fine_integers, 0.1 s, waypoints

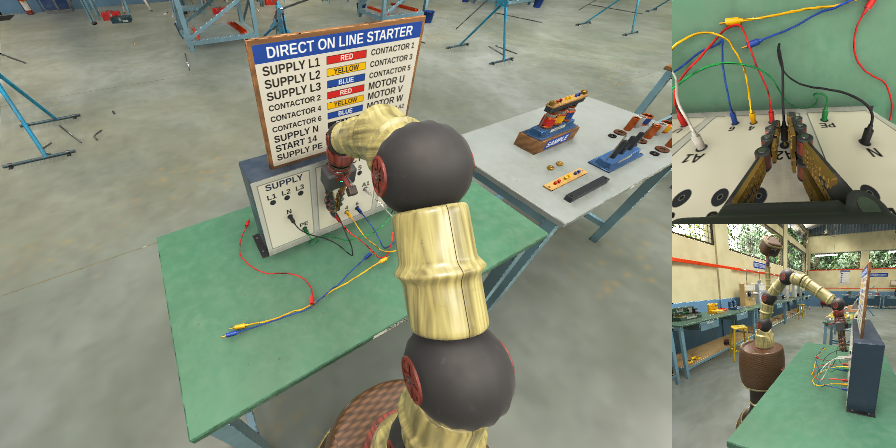R 673 -135 164, 18 0 -98, -6 100 -1, 12. Base. Head -25 46. Camera 50 155 803, 62 -30 -72, -43 -90 0
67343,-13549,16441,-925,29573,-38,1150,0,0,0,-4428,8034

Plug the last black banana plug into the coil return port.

67820,-13424,16579,-943,29525,-33,584,17,-4,6,-4422,8041
